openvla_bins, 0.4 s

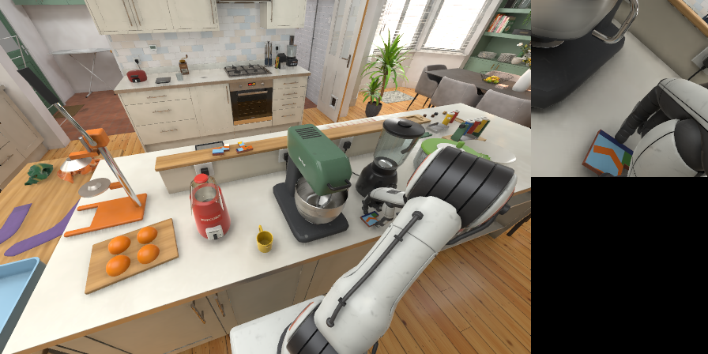R 468 175 882, 0 74 67, -40 -61 68, 29, tips 22 31 176, 21 101 178, 9 63 89, -14 59 80, -31 59 73. Base. Head -17 41. Camera 742, 0 -75 -66

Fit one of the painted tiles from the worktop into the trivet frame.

128 116 93 128 145 143 28 128 128 128 128 128 128 128 128 128 128 128 128 128 128 128 128 128 128 128 128
